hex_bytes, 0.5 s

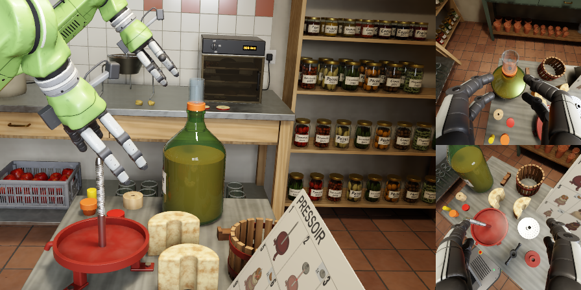R -173 253 695, 34 85 40, 67 8 -74, 126, tips 18 -74 147, 18 74 147, -18 74 147, -18 -74 147. L -118 175 1087, 64 76 10, 15 0 -99, 50, tips 18 33 147, 18 -33 147, -18 -33 147, -18 33 147. Camera 564, 2 31 95, 100 -5 0

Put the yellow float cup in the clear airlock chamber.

7FF7FD7FD80080080000080080080080080080080080080080080080025F6BA8BD71F7D3913ABC80079D7FB80085A7F88008587F88007A37F8
